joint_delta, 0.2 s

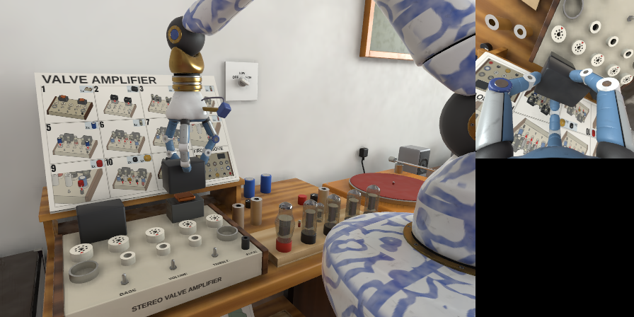R joints -21 30 11 93 -7 57 -56, 513 235 983, 1 0 -100, 0 100 0, 52, tips 0 -31 145, 31 17 146, -30 18 146. Torso joints 546. Base. Camera -84 456 1151, 84 -48 -25, -49 -87 1

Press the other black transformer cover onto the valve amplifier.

R501503500508500486499485t500529487i459481475m541480475 B500500500
